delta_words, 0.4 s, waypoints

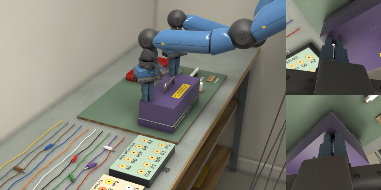R 144 743 1702, -1 100 0, 84 0 55, 8. L 33 742 1459, 0 100 0, 92 0 40, 8. Base. Camera 873, 1 45 89, 100 -2 0

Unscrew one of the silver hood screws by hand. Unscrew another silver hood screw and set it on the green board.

R right 2 near 1 ccw 51 tipright 1 close 8 L up 1 ccw 55 close 8 B500500500
